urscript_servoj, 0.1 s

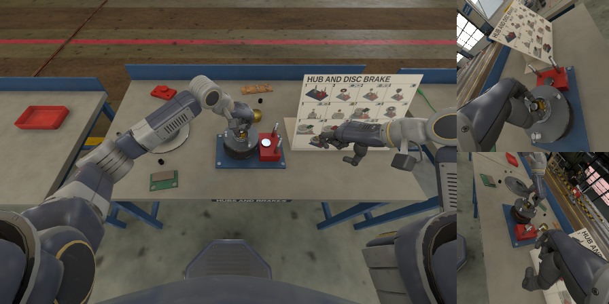R joints 89 54 -65 113 83 -91 -31, 381 -308 208, 0 0 -100, 70 71 1, 28, tips 17 17 107, 16 77 107, 6 43 74, -10 41 66, -21 40 59. L joints 16 59 -67 80 60 -66 -9, 526 -48 139, 1 0 -100, -48 88 0, 12, tips 23 -29 124, 15 -66 125, 7 -45 63, -10 -43 56, -22 -42 51. Torso joints 627. Base. Head 0 57. Camera 103 -1 654, 54 0 -84, 0 -100 0
servoj([1.5570, 0.9465, -1.1432, 1.9763, 1.4496, -1.5943, -0.5434]) # right
rq_move(181) # right
set_thumb([0.017, 0.017, 0.107]) # right
set_index([0.016, 0.077, 0.107]) # right
set_middle([0.006, 0.043, 0.074]) # right
set_ring([-0.010, 0.041, 0.066]) # right
set_little([-0.021, 0.040, 0.059]) # right
servoj([0.2867, 1.0294, -1.1754, 1.3890, 1.0459, -1.1592, -0.1641]) # left
rq_move(224) # left
set_thumb([0.023, -0.029, 0.124]) # left
set_index([0.015, -0.066, 0.125]) # left
set_middle([0.007, -0.045, 0.063]) # left
set_ring([-0.010, -0.043, 0.056]) # left
set_little([-0.022, -0.042, 0.051]) # left
set_torso([0.627])
set_base([0.000, 0.000, 0.0000])
set_head([0.0016, 0.9993])

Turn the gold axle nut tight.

servoj([1.5590, 0.9461, -1.1428, 1.9776, 1.4505, -1.5951, -0.5440]) # right
rq_move(180) # right
set_thumb([0.017, 0.017, 0.106]) # right
set_middle([0.006, 0.044, 0.073]) # right
set_ring([-0.010, 0.040, 0.066]) # right
set_little([-0.021, 0.040, 0.058]) # right
servoj([0.2832, 1.0314, -1.1751, 1.3896, 1.0513, -1.1634, -0.1680]) # left
rq_move(217) # left
set_thumb([0.023, -0.027, 0.123]) # left
set_index([0.015, -0.070, 0.124]) # left
set_ring([-0.011, -0.043, 0.056]) # left
set_little([-0.021, -0.041, 0.051]) # left
set_base([0.000, 0.000, -0.0003])
